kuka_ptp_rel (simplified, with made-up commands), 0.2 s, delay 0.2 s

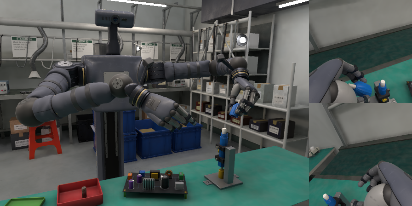R joints 68 23 -63 93 -128 47 -93, 622 84 220, 0 83 -56, 100 0 0, 16, tips 15 25 125, 15 69 125, 7 44 74, -10 40 66, -21 39 59. L joints 106 71 -102 100 98 -41 35, 592 292 226, 9 -49 -87, -99 1 -11, 21, tips 16 -28 125, 24 -64 125, 6 -64 125, -10 -43 56, -22 -42 51. Torso joints 584. Base. Camera 1148 -252 381, -90 39 -18, 40 92 0

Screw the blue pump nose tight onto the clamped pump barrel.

R: GRIP(16.3)
L: PTP_REL {A1 0.31, A2 -3.85, A3 0.34, A4 -1.79, A5 -0.45, A6 -2.99, A7 -4.80}
L: GRIP(5.9)
